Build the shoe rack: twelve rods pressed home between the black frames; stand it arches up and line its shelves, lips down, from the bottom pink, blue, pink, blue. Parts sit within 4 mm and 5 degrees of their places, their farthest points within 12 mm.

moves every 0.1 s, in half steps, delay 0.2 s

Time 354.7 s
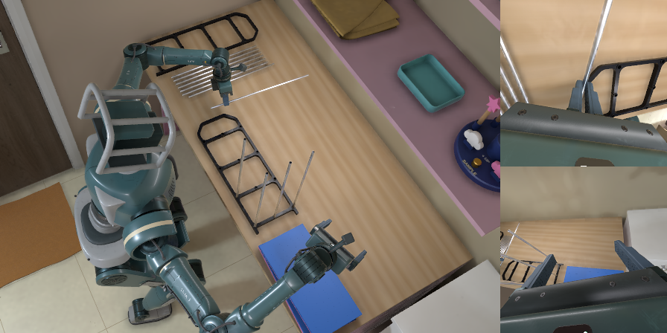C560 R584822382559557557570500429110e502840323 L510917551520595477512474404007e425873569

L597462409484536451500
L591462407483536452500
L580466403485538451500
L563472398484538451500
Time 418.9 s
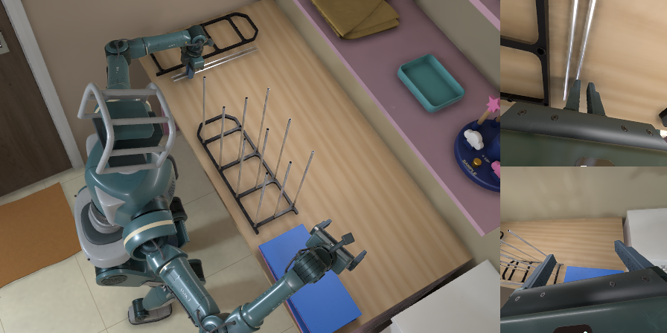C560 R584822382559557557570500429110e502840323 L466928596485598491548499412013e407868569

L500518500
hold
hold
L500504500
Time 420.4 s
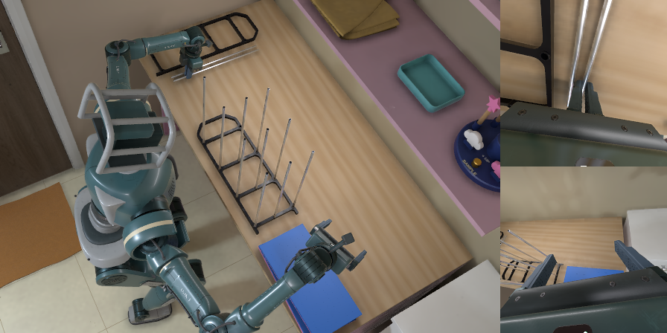C560 R584822382559557557570500429110e502840323 L466930597485599491548500412007e407868569

L569464453486528464500
L587468439485534455500
L597464434482538450500
L600460432482540450500
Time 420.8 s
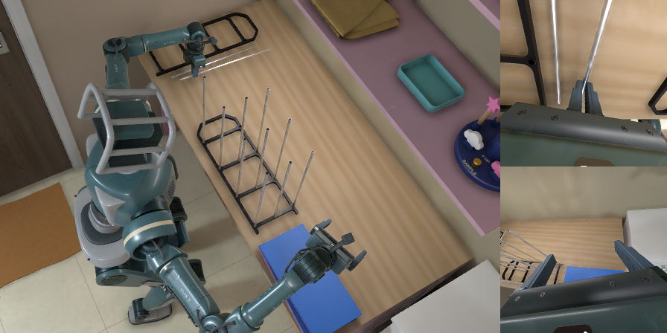C560 R584822382559557557570500429110e502840323 L477921589503599486531485406007e406866569

L598458432482542448500
L596458429480542448500e538558487
L592458428480540448500
L580464427482540448500
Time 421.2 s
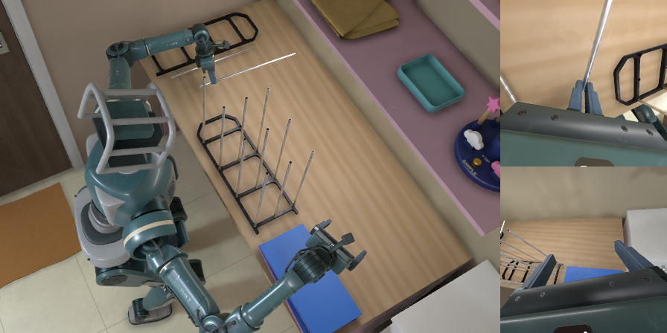C560 R584822382559557557570500429110e502840323 L495914577528591470499469405007e409872568

L561468429482540448500
L535476426482540450500
L511486424482540450500
L480498423482540450500
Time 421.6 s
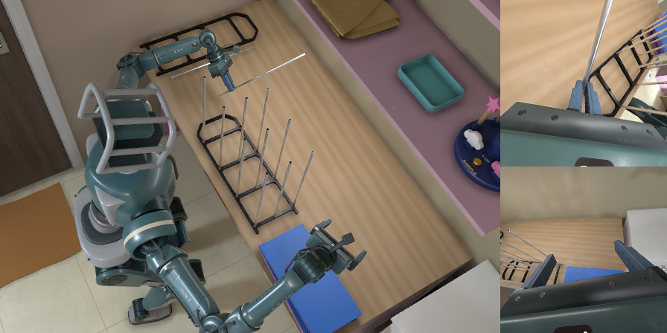C560 R584822382559557557570500429110e502840323 L512905560548567444454465418007e418886563

L455506423482540450500e469562459
L437512424482540450500
L429516429483538454500
L433514440487534462500
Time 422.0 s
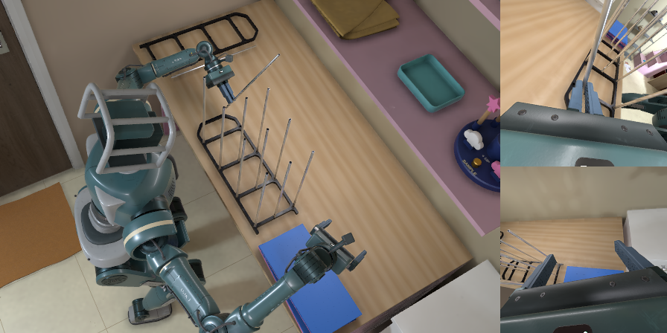C560 R584822382559557557570500429110e502840323 L507905544549540423423479440007e412899555

L446512451489526470500
L463508468493518480500
L476506480495512486500
hold
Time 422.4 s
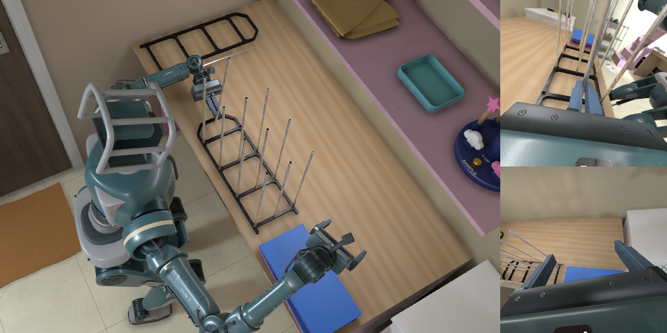C560 R584822382559557557570500429110e502840323 L494908532539520410409497459007e406905547

hold
L500500500
hold
hold
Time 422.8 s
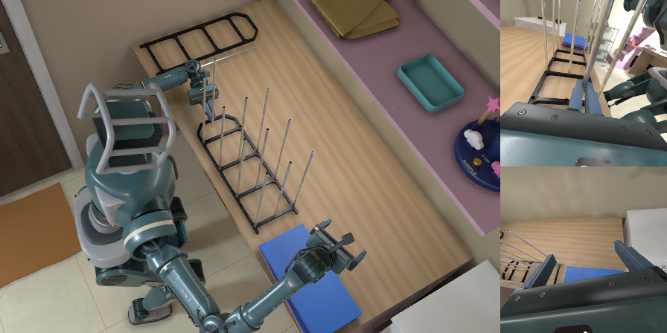C560 R584822382559557557570500429110e502840323 L492908530537517409407500463007e406906547

L509502496
L523504489
L539506483
L547508479
L535514484
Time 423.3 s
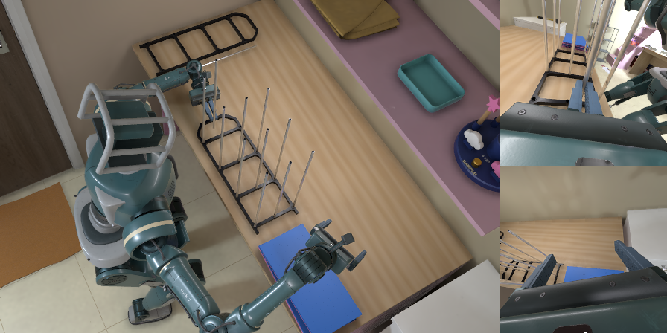C560 R584822382559557557570500429110e502840323 L495909529536517408407500463007e409907546

L519520490
L507522498
L502520500
L500518500
